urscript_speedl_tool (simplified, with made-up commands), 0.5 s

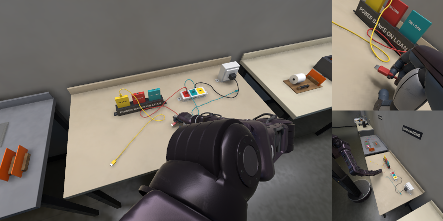R 58 700 433, -33 94 8, -64 -29 71, 10, tips 14 23 91, 14 56 91, 5 36 63, -8 34 55, -18 33 50. Base. Head -61 53. Camera 718, 0 80 60, 100 0 0

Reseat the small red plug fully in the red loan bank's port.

speedl(in_tool([-0.004, -0.017, 0.022, 0.09, 0.16, 0.33]), a=5)
rq_move(222)
set_thumb([0.000, 0.000, 0.000])
set_index([-0.002, 0.000, 0.001])
set_middle([0.000, 0.000, 0.000])
set_ring([0.000, 0.000, 0.000])
set_little([0.000, 0.000, 0.000])
set_base([0.000, 0.000, 0.000])
set_head([0.00, 0.00])
